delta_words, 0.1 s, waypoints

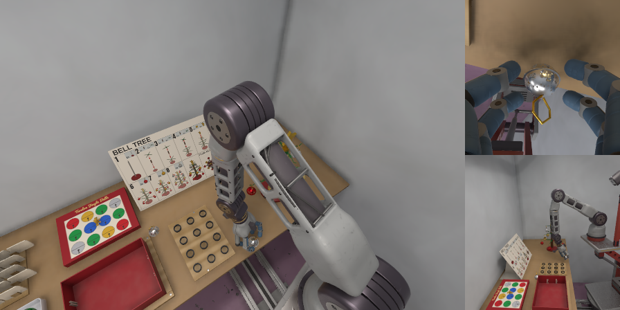R 79 904 302, 33 92 -21, 53 0 85, 43, tips 18 -29 147, 18 30 146, -18 30 146, -18 -29 147. Base. Camera 939, 0 78 63, 100 0 0

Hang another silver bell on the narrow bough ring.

R right 2 down 11 near 2 tipaway 1 close 18t500510500i500489500m500490500r500511500 B499500500
